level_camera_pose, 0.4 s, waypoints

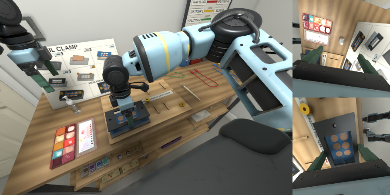R -85 358 250, 1 100 0, 42 0 -91, 99. L -367 226 312, 0 100 -1, -44 1 90, 110. Base. Head -24 46. Camera 434, 0 72 69, 100 0 0
R479589312501600500542500409099 L408557328500600499456501590110 B500500500 E500500

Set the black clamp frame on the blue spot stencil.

R479591312501600500542500409087
